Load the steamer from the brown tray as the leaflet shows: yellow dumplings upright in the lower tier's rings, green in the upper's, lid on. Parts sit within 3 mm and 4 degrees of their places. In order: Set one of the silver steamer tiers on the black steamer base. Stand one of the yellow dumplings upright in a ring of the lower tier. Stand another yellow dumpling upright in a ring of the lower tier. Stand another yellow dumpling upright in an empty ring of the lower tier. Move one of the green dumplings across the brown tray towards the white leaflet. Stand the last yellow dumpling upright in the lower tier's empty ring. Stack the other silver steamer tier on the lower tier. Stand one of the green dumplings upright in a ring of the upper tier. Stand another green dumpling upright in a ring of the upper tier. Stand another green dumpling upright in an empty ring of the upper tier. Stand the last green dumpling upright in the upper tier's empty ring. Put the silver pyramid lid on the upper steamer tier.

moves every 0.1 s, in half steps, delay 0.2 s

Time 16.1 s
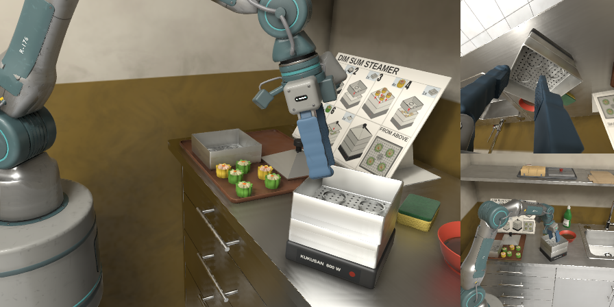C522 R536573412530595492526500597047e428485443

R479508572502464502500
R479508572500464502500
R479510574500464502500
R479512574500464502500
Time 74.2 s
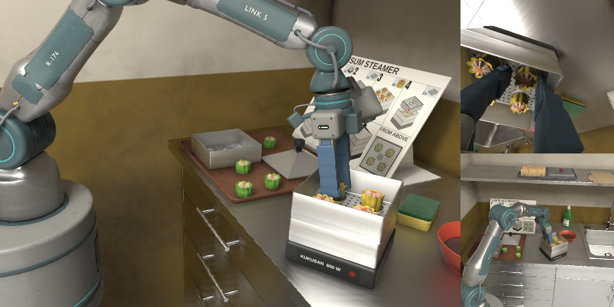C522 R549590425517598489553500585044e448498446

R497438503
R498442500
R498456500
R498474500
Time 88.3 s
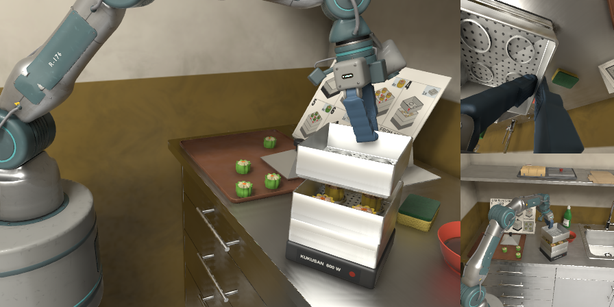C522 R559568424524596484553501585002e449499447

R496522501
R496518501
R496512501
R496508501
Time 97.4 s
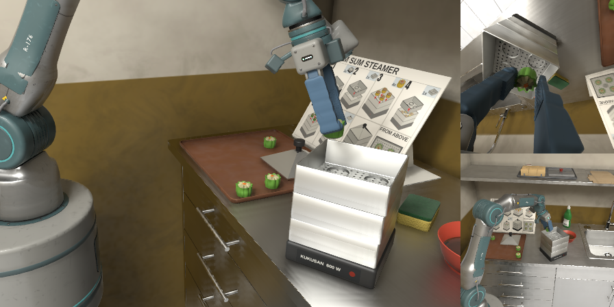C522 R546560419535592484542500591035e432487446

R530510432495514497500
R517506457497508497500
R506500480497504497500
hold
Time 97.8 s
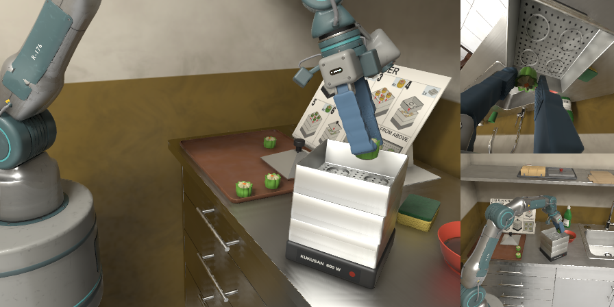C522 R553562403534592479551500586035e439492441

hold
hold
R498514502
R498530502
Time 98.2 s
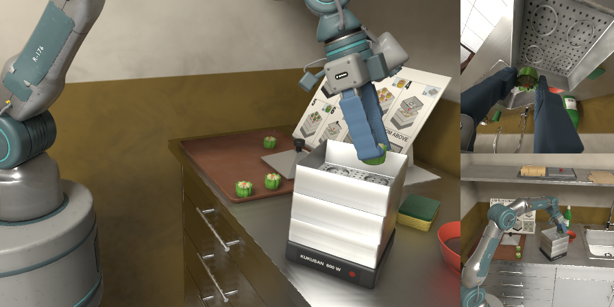C522 R554562401535591477553501585035e440493440

R498546502
R496548501
R496542501
R496530501
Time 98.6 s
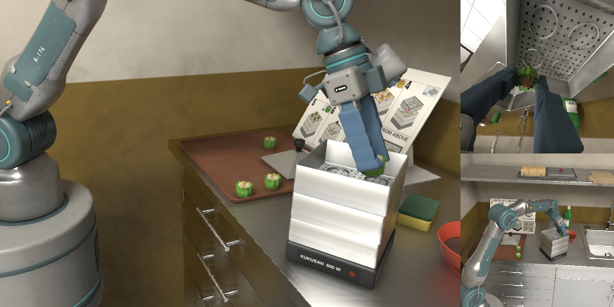C522 R555570401535591477553501585035e442494440

R496520501
R497512503
R495504503
R493500504502500502500
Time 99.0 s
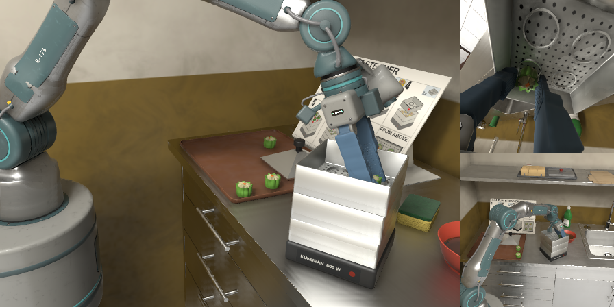C522 R555577401535591477553501585035e443494440

R493500504506500507500
R496502501509500512500
R502502500510500516500
R502500502509500514503
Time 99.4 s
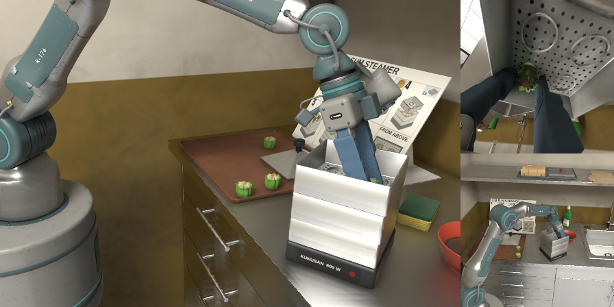C522 R554578401532593480553500585035e445496439

R501498504506500509500
R498496502502500502506
R498496502500500500500
R497498503
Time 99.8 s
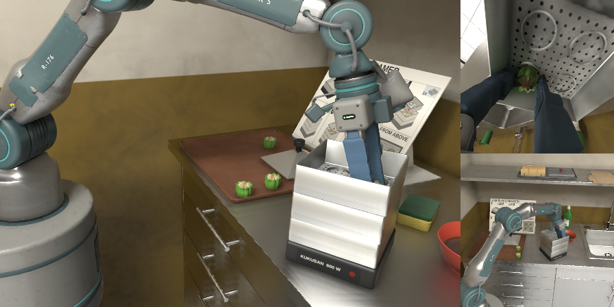C522 R555578401524596485553500585035e449500437

hold
hold
hold
R498474500
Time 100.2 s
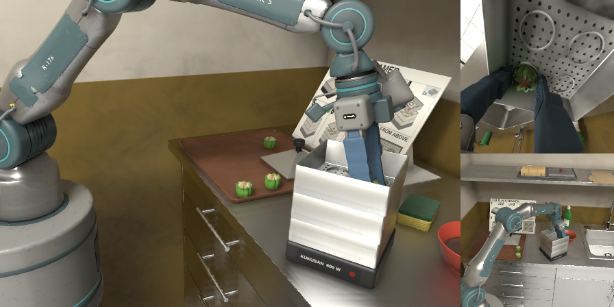C522 R555578401524596485553500585041e449500437

R498452500
R497432503
R491424506500500500506
R478424523500498500500
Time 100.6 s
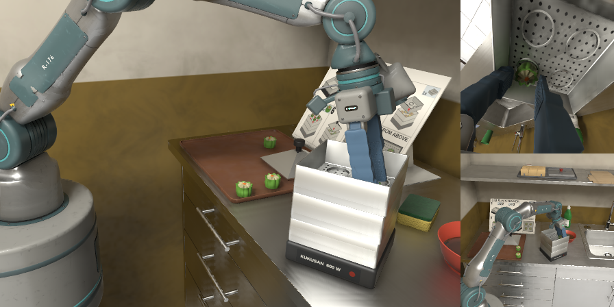C522 R555574401524596485553500585041e448500437

R462432543500494500500
R445452567500492500500
R438474583500490500500
R441502593500490500500
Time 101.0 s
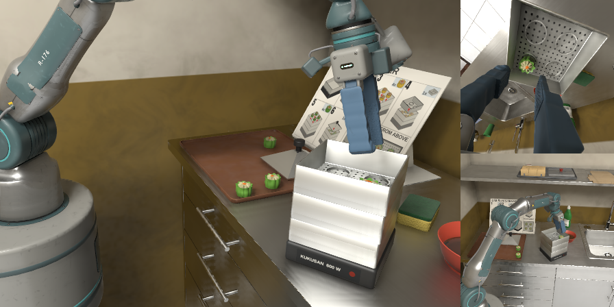C522 R550558408525596485551500586047e440492442

R450522597500490500500
R458538597500490502500
R464546596500490502500
R469552593502490502500
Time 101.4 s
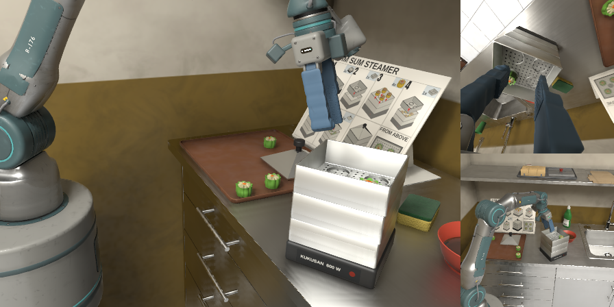C522 R538560427526596487544500590047e428484450

R471556590502490500500
R475562590502492500500
R477564589500492500500
R479564589500490500500
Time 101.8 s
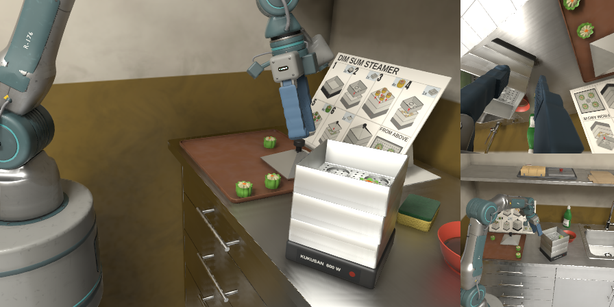C522 R532572446527596489538501593047e424482456

R479564589502490500500
R478564587502492500500
R479562582502492502500
R482550569502492502500
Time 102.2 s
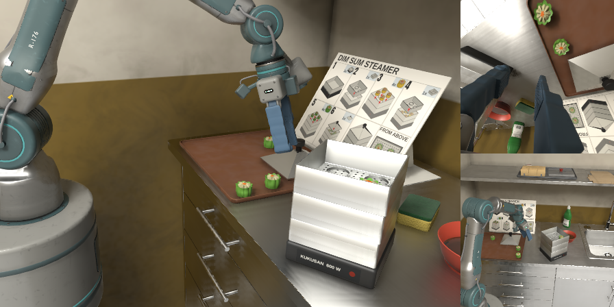C522 R529584463527596490533501595047e425483461

R486534550502494500500
R491516524
R495504507
R498498500500500500500
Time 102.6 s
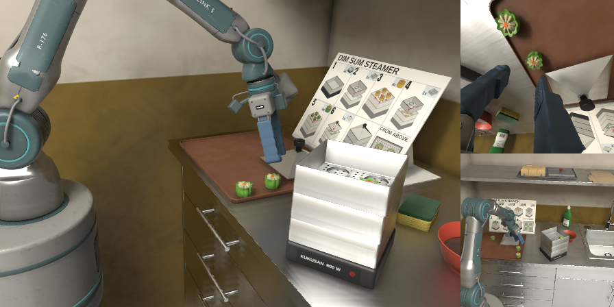C522 R525596478527596492528501596047e428484466

hold
hold
R498518500
R500540500
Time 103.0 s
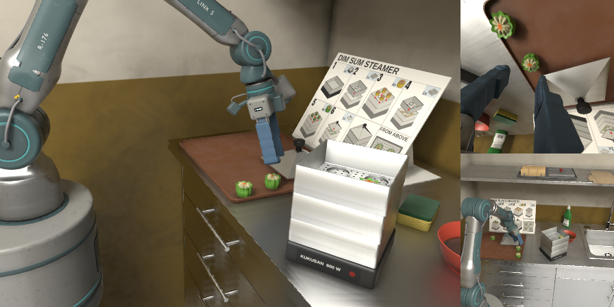C522 R525597478527596492528501596047e428485466

R500558500
R498560500
R496546501
R496526501
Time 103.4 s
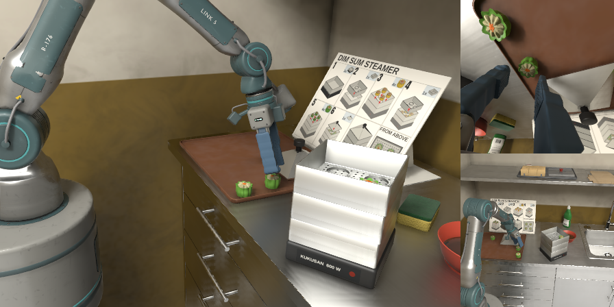C522 R525604478527596492528501596047e432487467

R498508500
R498500500
hold
R498498498500500500488
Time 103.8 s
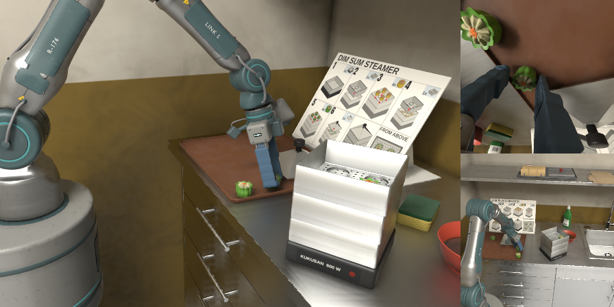C522 R525611478528596492527501596047e436489468

hold
hold
hold
R498494500
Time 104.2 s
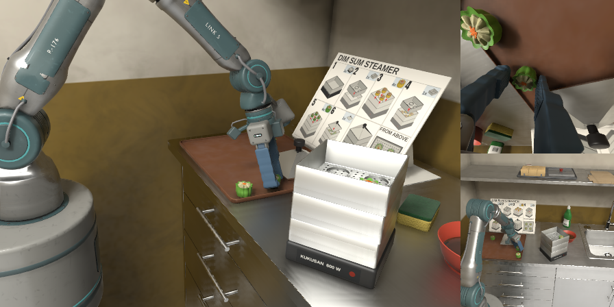C522 R525612478527596492528501596035e436489468

R498480500500500500497
R498464500
R496454501
R496456501
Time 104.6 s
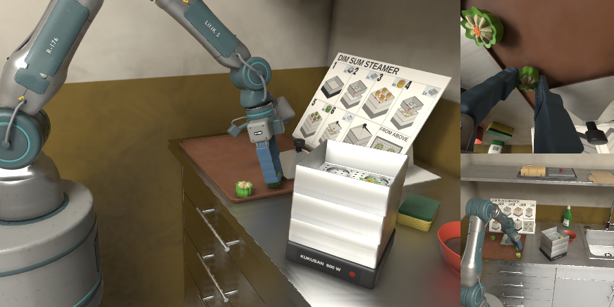C522 R525609478527596492528501596033e435489468

R498472500
hold
hold
hold
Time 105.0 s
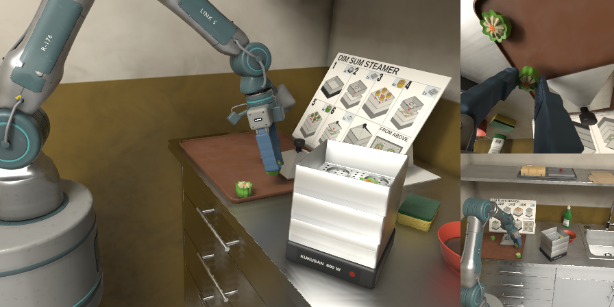C522 R525602478527596492528501596033e431486467

R498476500
R500454498
R502434491
R506426482500502498500
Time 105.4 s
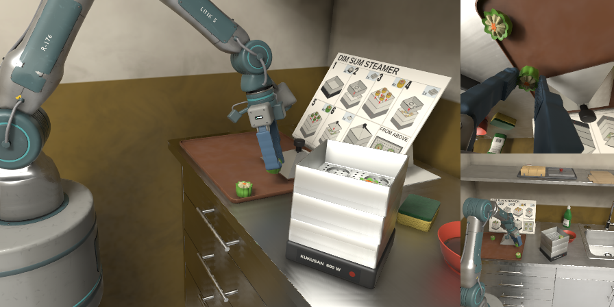C522 R526600478527596492528500596033e431486467

R514418472500504498500
R520418463500506498500
R528422451500506498500
R532426442499508496500
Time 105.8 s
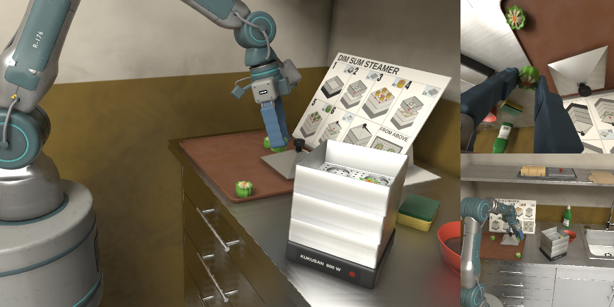C522 R529582473528595491530500595033e424482463

R538432432497508495500
R541438425497510495500
R544448419497510495500
R547456416497512495500
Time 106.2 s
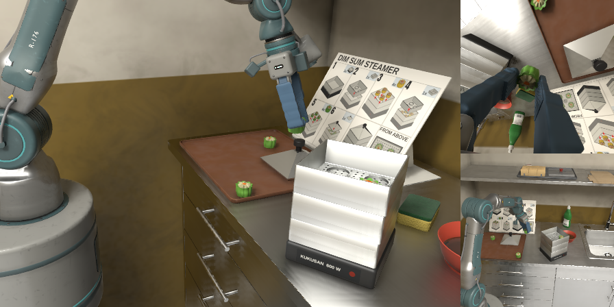C522 R536569461530595489534500594033e425482461

R548466412497512495500
R550476411497512495500
R552486409496512493500
R552494409496512493500
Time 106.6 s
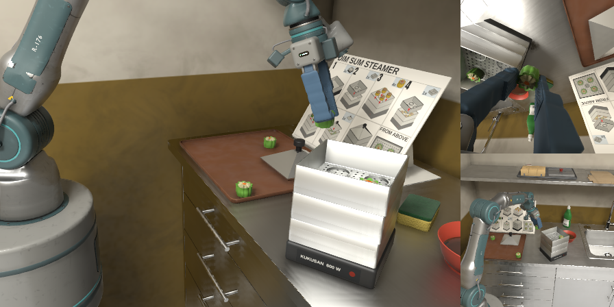C522 R548561440532593485543500590033e433487454

R550500409494510493500
R547504414495510495500
R536506433497510495500
R525506454497506495500
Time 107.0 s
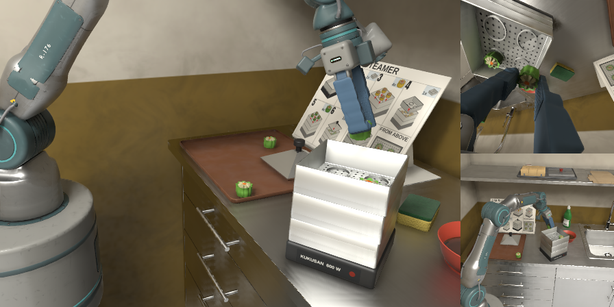C522 R559561421534592480550500586033e443494448

R511502477
R501498494
hold
hold
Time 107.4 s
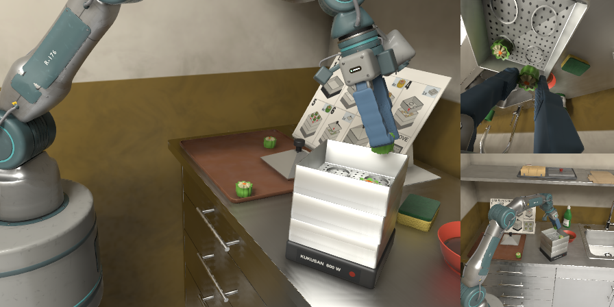C522 R563563415535591478552500585033e447497445

hold
R498512500500502500500
R498530498
R498544498
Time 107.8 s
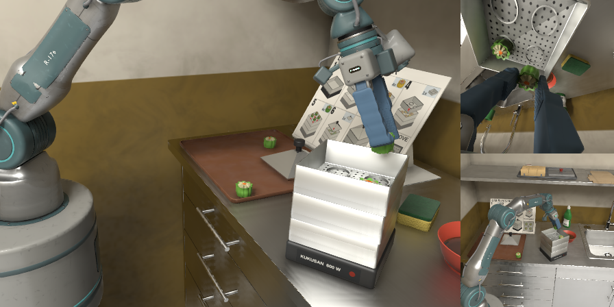C522 R563563415535591478553500585033e447497445

R498548498
R496542501
R496532501
R496520501
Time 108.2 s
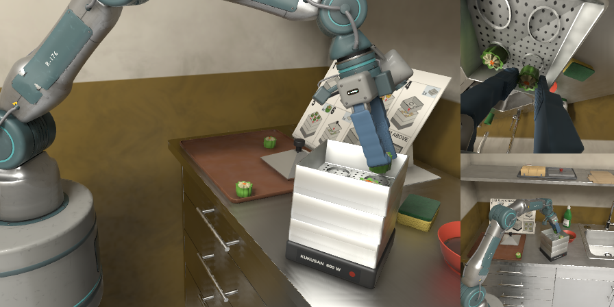C522 R564574414535591478553500585033e448498445

R496510501
R495504503
R493500504
R493500504506500507500
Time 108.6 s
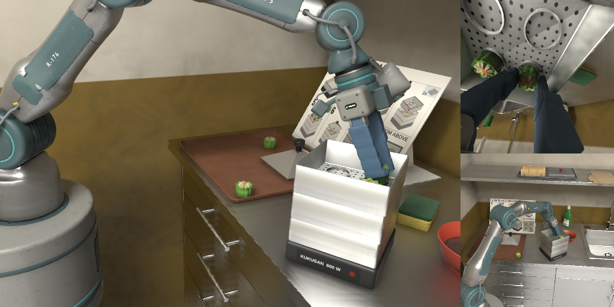C522 R563577414535591478553500585033e449498445

R497502503509500514500
R500504500510500516500
R502502502509500514500
hold
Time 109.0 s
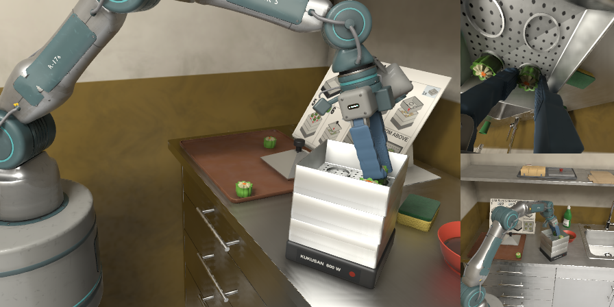C522 R563578415529594481553500585033e451500444

R498498502503500503512
R498496502500500500500
R498498502
hold
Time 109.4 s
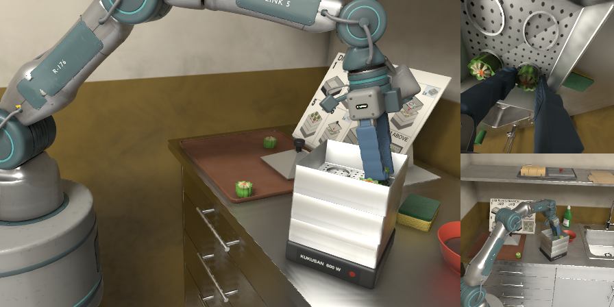C522 R563578415524596485553500585042e455504442

R497496503
hold
hold
hold
